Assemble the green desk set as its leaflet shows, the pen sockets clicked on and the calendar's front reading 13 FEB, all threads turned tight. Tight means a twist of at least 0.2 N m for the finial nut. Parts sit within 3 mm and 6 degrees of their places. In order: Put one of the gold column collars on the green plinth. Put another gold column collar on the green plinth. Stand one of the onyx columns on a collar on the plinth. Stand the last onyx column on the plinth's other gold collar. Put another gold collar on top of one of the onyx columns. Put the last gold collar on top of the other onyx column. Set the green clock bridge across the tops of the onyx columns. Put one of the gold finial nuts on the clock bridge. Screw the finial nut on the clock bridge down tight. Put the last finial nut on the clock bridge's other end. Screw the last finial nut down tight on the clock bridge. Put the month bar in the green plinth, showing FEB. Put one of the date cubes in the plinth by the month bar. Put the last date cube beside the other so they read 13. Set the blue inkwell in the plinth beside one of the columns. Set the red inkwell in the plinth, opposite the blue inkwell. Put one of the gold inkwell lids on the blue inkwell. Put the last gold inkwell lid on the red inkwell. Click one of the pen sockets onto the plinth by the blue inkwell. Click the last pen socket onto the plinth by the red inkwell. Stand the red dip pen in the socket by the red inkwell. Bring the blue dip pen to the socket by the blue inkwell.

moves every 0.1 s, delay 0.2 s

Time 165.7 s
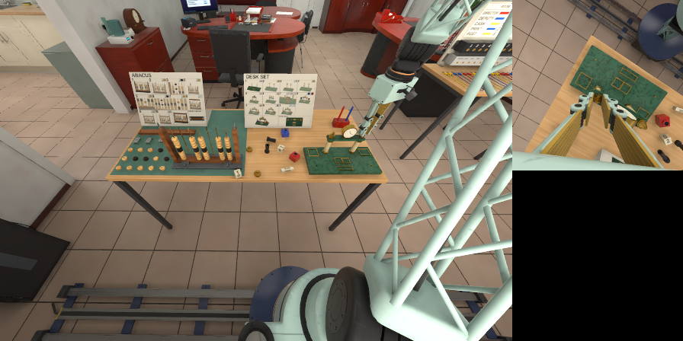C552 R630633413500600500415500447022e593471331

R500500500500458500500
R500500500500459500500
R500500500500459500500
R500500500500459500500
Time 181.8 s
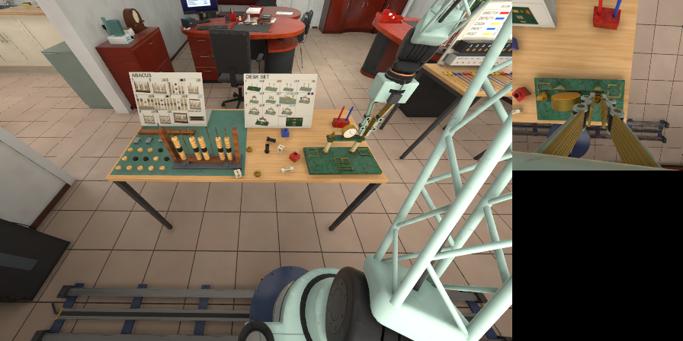C552 R630633413500600500598500482014e594471332

R500499500500541500500
R500499500500541500500
R500499500500542500500
R500499500500542500500
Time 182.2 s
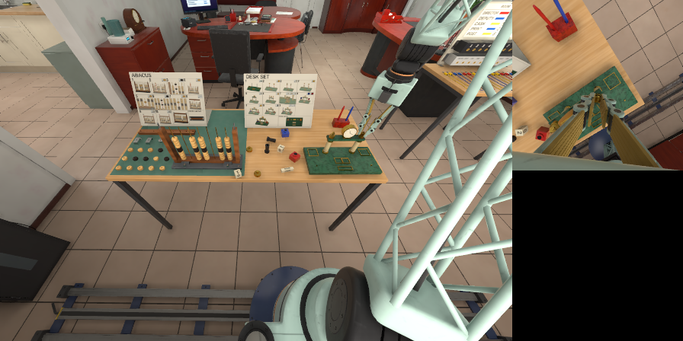C552 R630633413500600500569500427014e594471331

R500499500500541500500
R500499500500541500500
R500499500500541500500
R500499500500542500500
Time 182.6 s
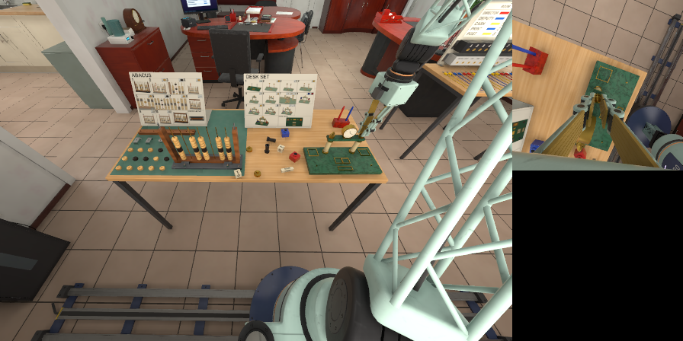C552 R630634413500600500506500400014e593471331

R500499500500542500500
R500499500500541500500
R500499500500541500500
R500499500500541500500
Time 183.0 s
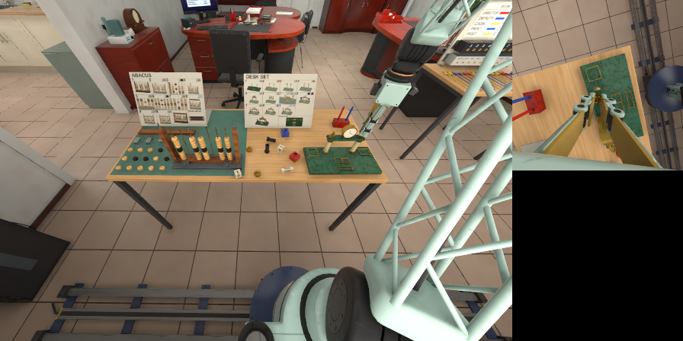C552 R630634413500600500453500412014e593471332

R500499500500542500500
R500499500500542500500
R500499500500541500500
R500499500500541500500
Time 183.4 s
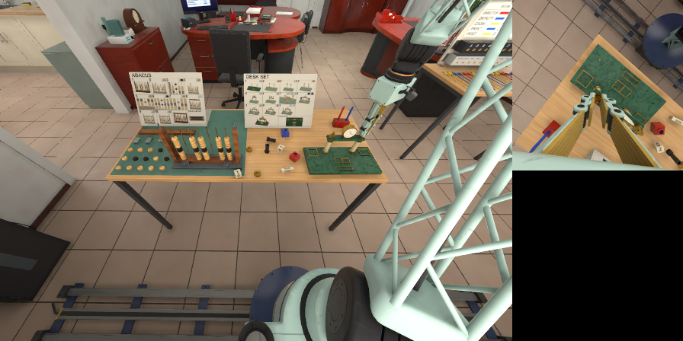C552 R630634413500600500407500463014e593471332

R500499500500535500500
R500499500500523500500
R500499500500511500510
R500499500500504500508
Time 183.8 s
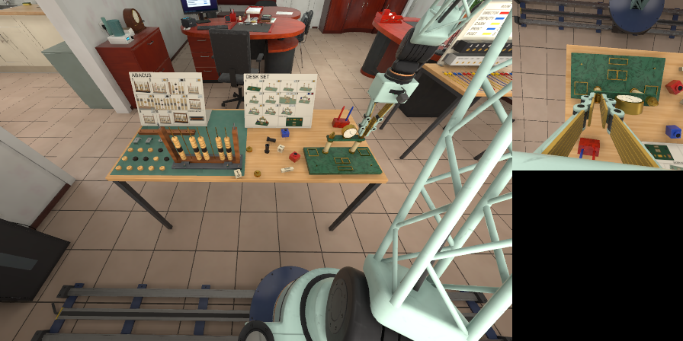C552 R630634413500600500401500517014e593471332

hold
R500499500
hold
hold
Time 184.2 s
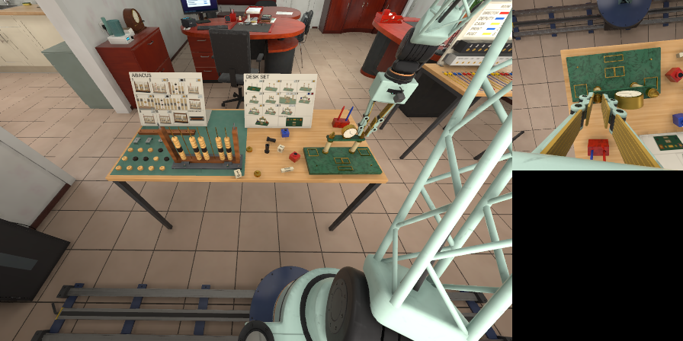C552 R630633413500600500403500523022e593471331

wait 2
R500500500500483500500
R500500500500466500500
R500500500500459500500
R500500500500458500500
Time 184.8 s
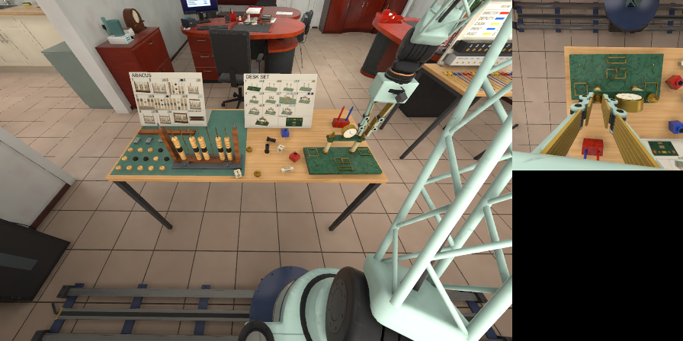C552 R630633413500600500400500506022e593471332

R500500500500459500500
R500500500500459500500
R500500500500459500500
R500500500500459500500
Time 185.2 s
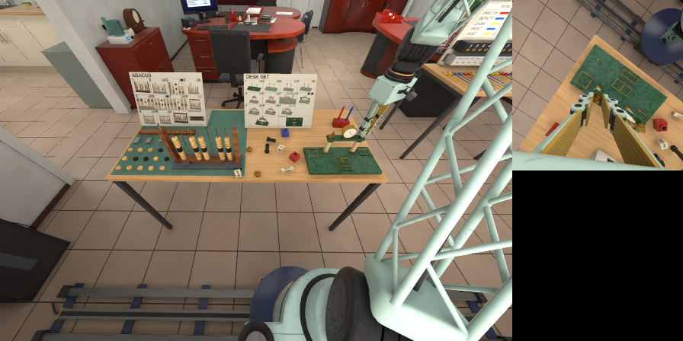C552 R630633413500600500415500447022e593471332

R500500500500459500500
R500500500500459500500
R500500500500459500500
R500500500500459500500
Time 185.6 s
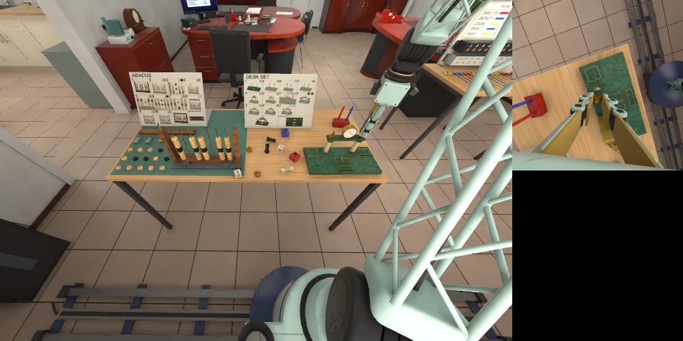C552 R630633413500600500462500408022e593471331

R500500500500459500500
R500500500500459500500
R500500500500459500500
R500500500500459500500
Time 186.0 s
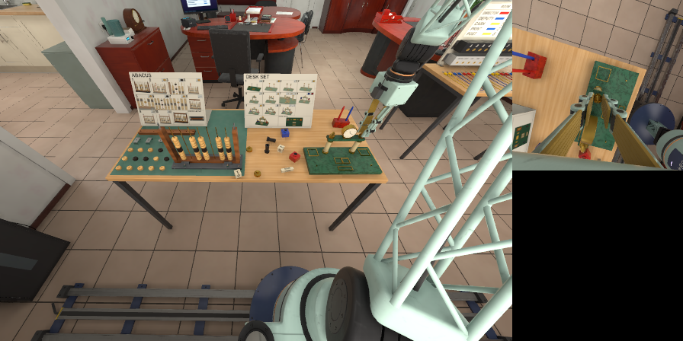C552 R630633413500600500530500405022e593471331

R500500500500463500500
R500500500500474500500
R500500500500485500510
R500500500500492500500
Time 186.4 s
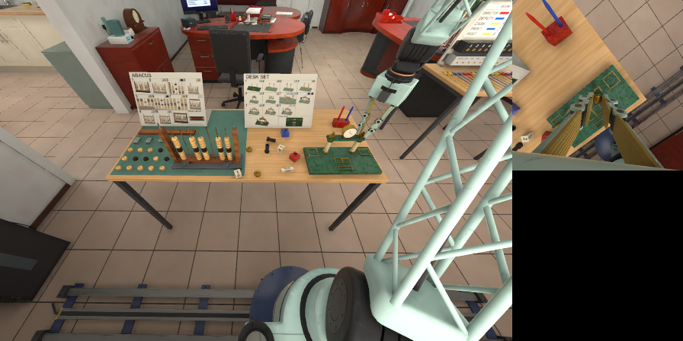C552 R630633413500600500571500430022e594471331

R500500501500494500500
R501499502500491500500
R501499504500487500500
R502500504500484500500
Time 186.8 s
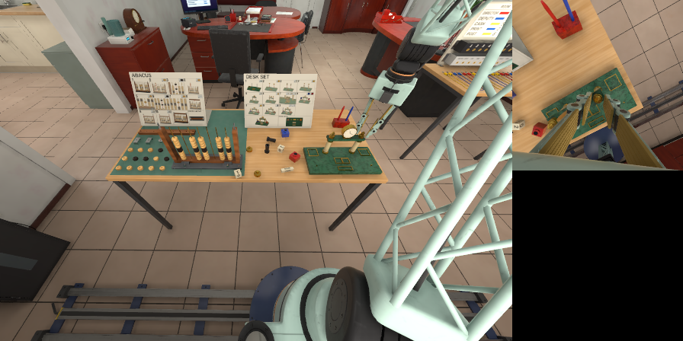C552 R630633413500600500580501441032e594471331

R502501504500483499500
R501500503500486499500
R500501502500491500500
R500505501500496500500
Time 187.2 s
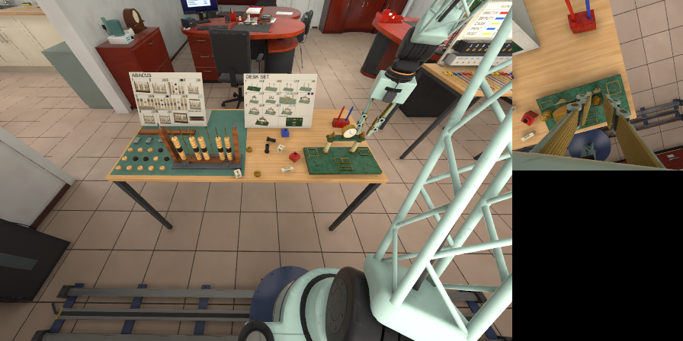C552 R631633415500600500593500463032e594472333

R500508500
R500508500
R500506500
R500503500
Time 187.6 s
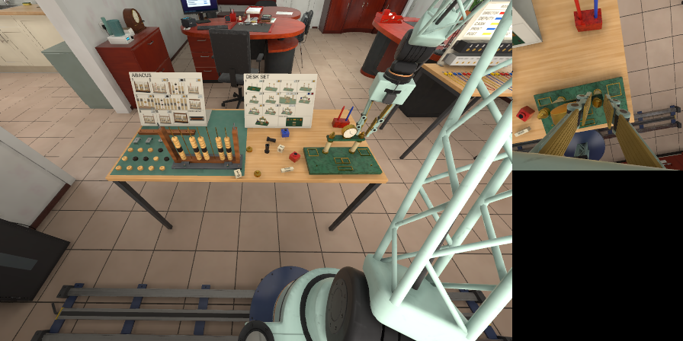C552 R631635415500600500594500466032e594473334

hold
R500500500500500500486
hold
hold
hold
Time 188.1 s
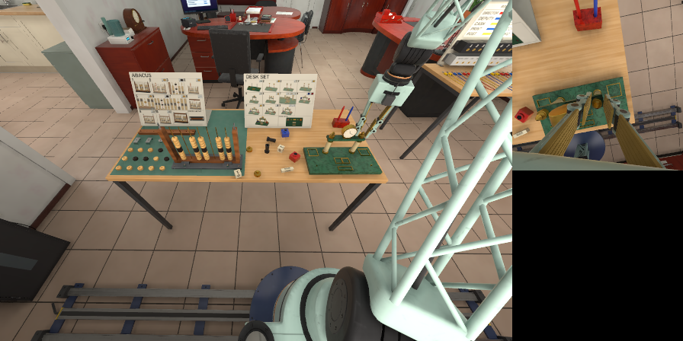C552 R631637415500600500594500466032e595474334

hold
hold
hold
hold
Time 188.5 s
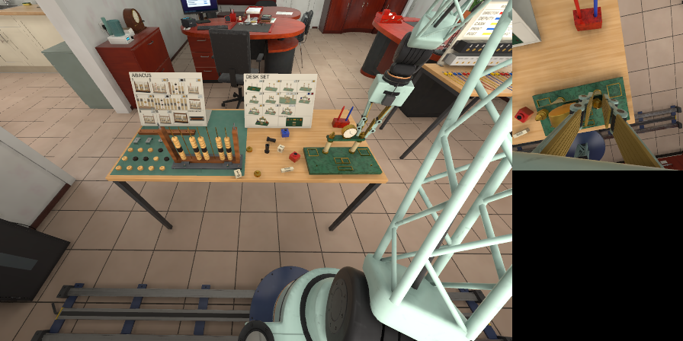C552 R631637415500600500594500466023e595474334

R501500499500514500500
R502500499500528500500
R503500498500536500500
R502500498500540500500
R502500497500541500500
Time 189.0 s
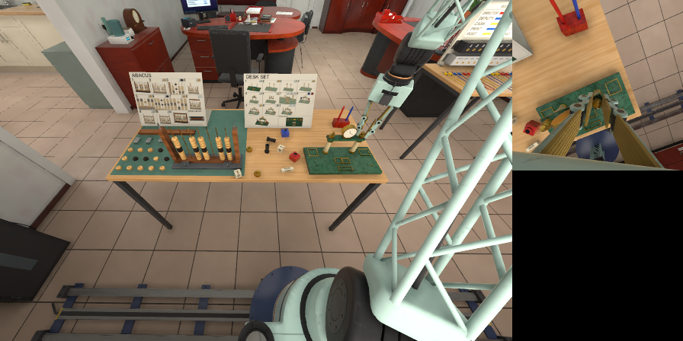C552 R632637415500600500582500442023e595474334

R502500497500541500500
R501500497500541500500
R501500497500540500500
R500500497500540500500
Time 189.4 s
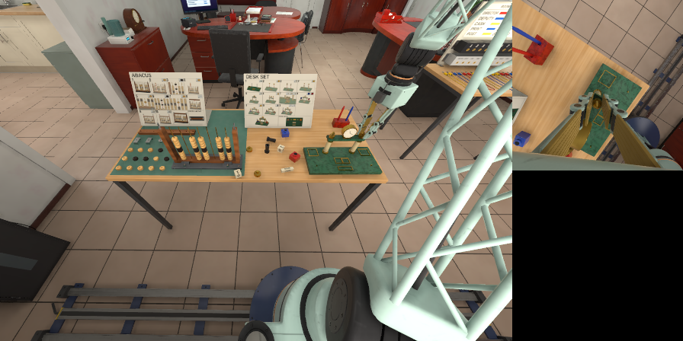C552 R633637414500600500533500406023e595473334

R500500497500540500500
R499500497500540500500
R499500497500538500500
R498500498500534500500
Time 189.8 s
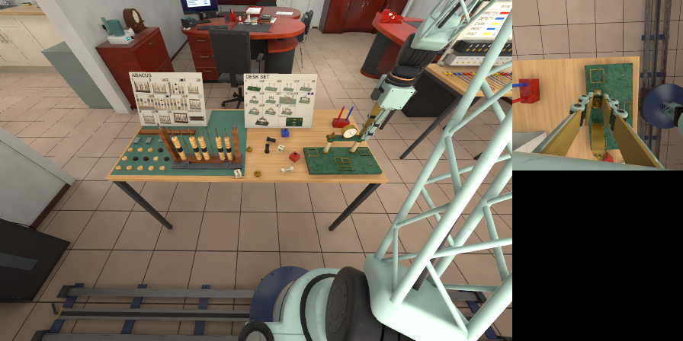C552 R633637412500600500474500403023e595473333

R498500498500530501500
R499500499500525501500
R500500499500516501500
hold
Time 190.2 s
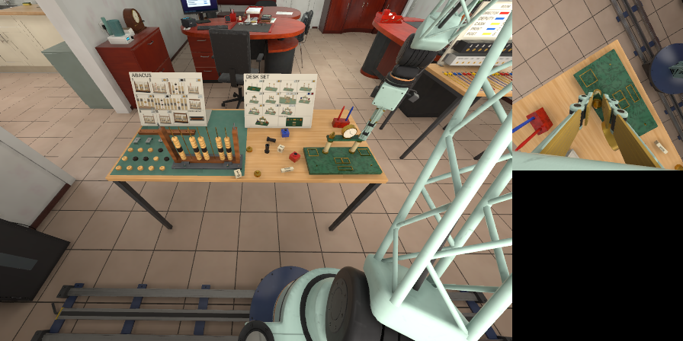C552 R632637411500600500433500426024e595472332

R500500500500502500500
hold
R500499500500501500510
R500499500500501500507
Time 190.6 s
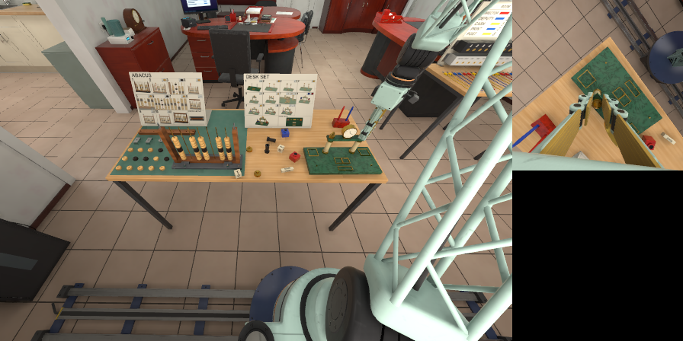C552 R632637411500600500426500432024e595472332

hold
R500500500
R500499500
R500490500
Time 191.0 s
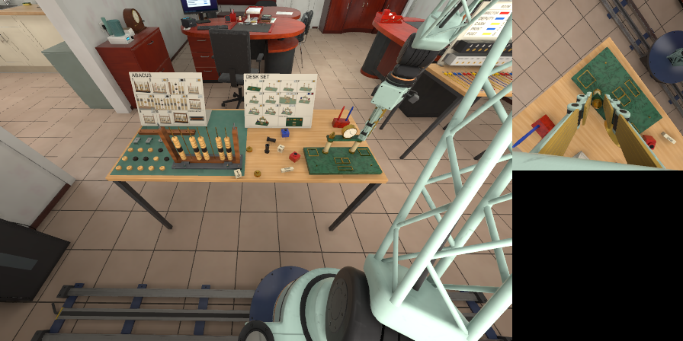C552 R632636411500600500426500433032e595472332

R500478500
R499464499500497500500
R497455499500493500500
R489453497500490500500
